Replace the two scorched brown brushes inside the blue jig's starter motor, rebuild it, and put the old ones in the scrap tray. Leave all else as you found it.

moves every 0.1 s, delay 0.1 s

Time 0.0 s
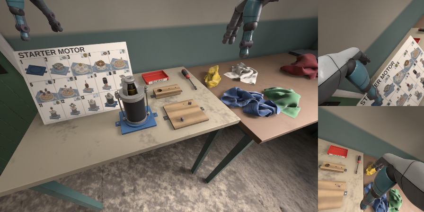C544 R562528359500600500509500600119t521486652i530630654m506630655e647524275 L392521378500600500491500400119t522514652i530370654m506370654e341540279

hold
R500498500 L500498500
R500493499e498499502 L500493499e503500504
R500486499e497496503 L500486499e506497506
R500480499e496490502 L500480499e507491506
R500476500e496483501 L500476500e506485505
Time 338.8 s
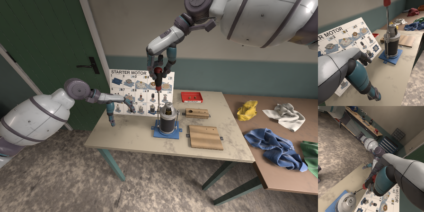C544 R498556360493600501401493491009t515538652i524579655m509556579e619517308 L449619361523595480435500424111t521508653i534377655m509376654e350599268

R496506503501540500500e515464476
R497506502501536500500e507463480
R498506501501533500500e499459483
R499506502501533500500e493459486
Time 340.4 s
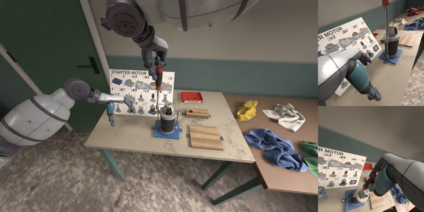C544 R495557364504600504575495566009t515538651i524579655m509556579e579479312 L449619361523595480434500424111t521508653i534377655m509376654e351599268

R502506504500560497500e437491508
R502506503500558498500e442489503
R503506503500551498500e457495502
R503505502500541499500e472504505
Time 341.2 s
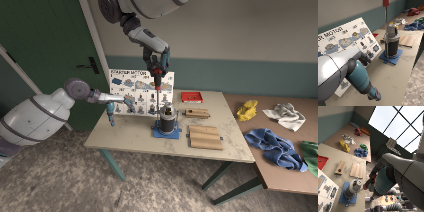C544 R497557365506600496589493454009t515538651i524579655m509556579e548471311 L449619361523595480434500424111t521508653i534377655m509376654e350599268

R500498500500502500500
R501491501499497500500
R501489501500479500500
R498492499500457500500
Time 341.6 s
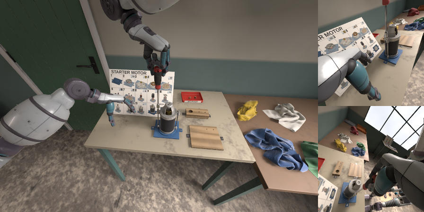C544 R497555365506600495589493456009t515538652i524579655m509556579e547470309 L449619361523595480435500424111t521508653i534377655m509376654e350599267

R496496496500443500500
R496498496500440500500
R498500497500439500500e554497492
R500501498500439500500
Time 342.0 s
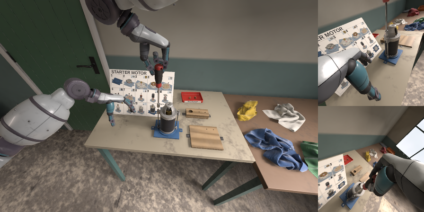C544 R496554365508600500595493531009t515538652i524579655m509556579e557464306 L449619361524595480435500424111t521508653i534377655m509376654e351599268

R501501498500439501500
R500500496500440501500e573508484
R500500494500440502500e577517483
R501500494500440502500e579527483
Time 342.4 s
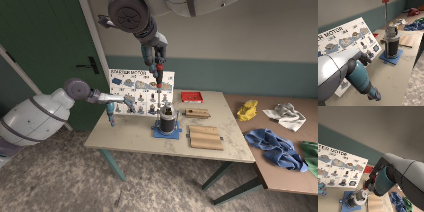C544 R495554363505600505539493592009t515538652i524579655m509556579e582466301 L449619361523595480435500424111t521508653i534377655m509376654e350599267

R503501495500445502500e573535485
R504501497500450501500e561535486
R503501498499455501500e549534489
R502500498499460502500t510540483
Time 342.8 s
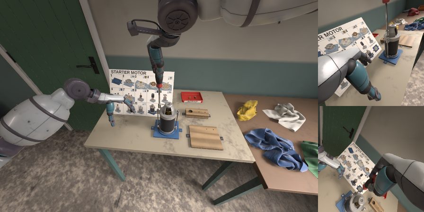C544 R495554361501600507466493594009t515538652i524579655m509556579e609477295 L449619361523595480435500424111t521508653i534377655m509376654e350599267

R502500498499464502500e530531496
R502501499499466502500
R503501499499466501500
R503501500499467501500
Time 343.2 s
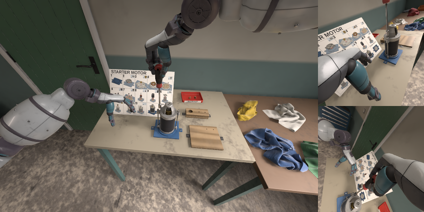C544 R496554360496600506425493566009t515538651i524579655m509556579e622489294 L449619361523595480435500424111t521508653i534377655m509376654e350599268

R503501500499467501500e507539513
R502501500499466501500
R502500500499463501500
R502501500498460501500e487540524
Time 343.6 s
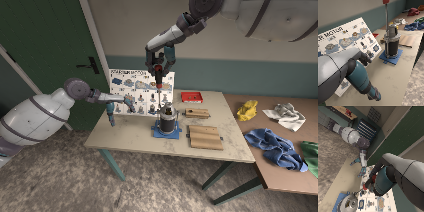C544 R498554360494600504402493518009t515538651i524579655m509556579e624509301 L449619361523595480435500424111t521508653i534377655m509376654e350599268

R502501500498457500500
R502501501498451500500e465527532
R502501501498449500500
R501500501499465500500
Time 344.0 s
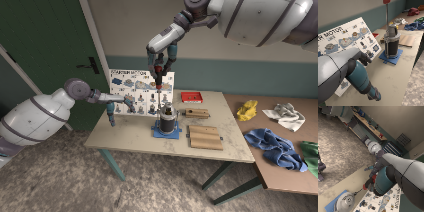C544 R499555360492600499408493463009t515538651i524579655m509556579e617518309 L449619361523595480434500424111t521508653i534377655m509376654e350598267

R500499500499485499500
R501499499
hold
hold
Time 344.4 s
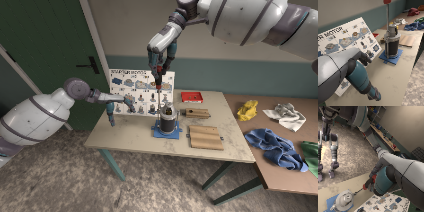C544 R499554360493600497418493443009t515538651i524579655m509556579e609522315 L449619361523595480434500424111t521508653i534377655m509376654e350599268

hold
hold
hold
R501502499501500502500
